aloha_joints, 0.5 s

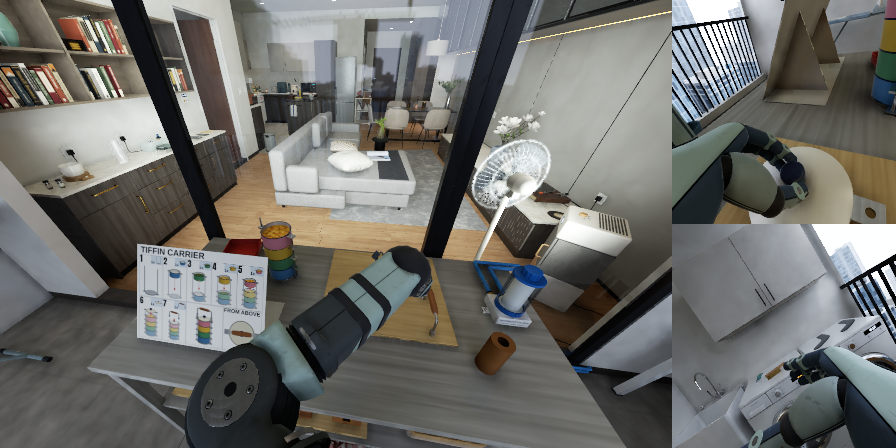R joints 33 134 76 122 -66 12 0, 302 -588 339, 98 20 -6, 21 -97 9, 81, tips 13 -10 103, 18 89 104, 3 90 105, -11 90 102. L joints 99 5 -10 67 53 -62 146, 416 459 69, -5 59 -81, 100 9 0, 19, tips 13 -25 104, 19 -56 105, 5 -57 105, -9 -35 49. Torso joints 748. Base. Head 56 34. Camera 103 73 700, 46 69 -56, 83 -56 0
[1.735, 0.095, -0.175, 1.162, 0.930, -1.078, 2.549, 0.24, 0.013, -0.025, 0.104, 0.019, -0.056, 0.105, 0.005, -0.057, 0.105, -0.009, -0.035, 0.049, 0.581, 2.338, 1.330, 2.135, -1.152, 0.213, -0.005, 1.00, 0.013, -0.010, 0.103, 0.018, 0.089, 0.104, 0.003, 0.090, 0.105, -0.011, 0.090, 0.102, 0.748, 0.000, 0.000, 0.000, 0.981, 0.597]

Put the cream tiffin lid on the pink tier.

[1.778, 0.089, -0.183, 1.193, 0.944, -1.085, 2.529, 0.05, 0.014, -0.044, 0.098, 0.018, -0.045, 0.102, 0.005, -0.048, 0.102, -0.009, -0.036, 0.047, 0.581, 2.338, 1.330, 2.135, -1.153, 0.213, -0.005, 1.00, 0.013, -0.010, 0.103, 0.018, 0.089, 0.104, 0.003, 0.090, 0.105, -0.011, 0.090, 0.102, 0.748, 0.000, 0.000, 0.000, 0.981, 0.598]
